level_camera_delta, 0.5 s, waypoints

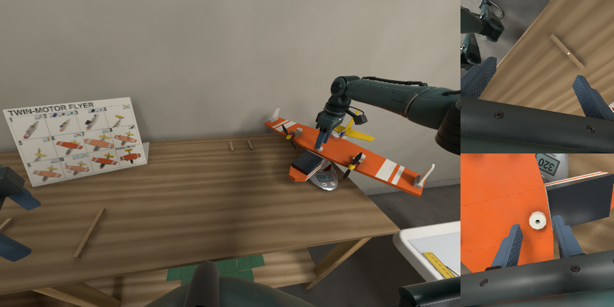R 358 347 514, 0 100 0, -76 0 -65, 44. L -381 284 149, 1 100 1, -61 0 79, 107. Base. Head -7 38. Camera 494, 0 62 79, 100 0 0

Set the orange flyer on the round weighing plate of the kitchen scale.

R500465500 L500500500 B500500500
